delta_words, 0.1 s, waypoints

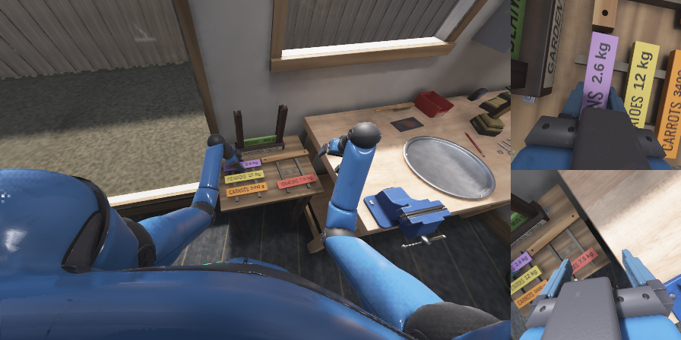R 318 537 438, 8 90 42, 97 2 -22, 94. L -72 741 536, 44 89 9, 20 0 -98, 44. Camera 763, 0 83 56, 100 0 0

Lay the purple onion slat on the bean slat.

R right 0 L right 0 tipaway 0 close 10
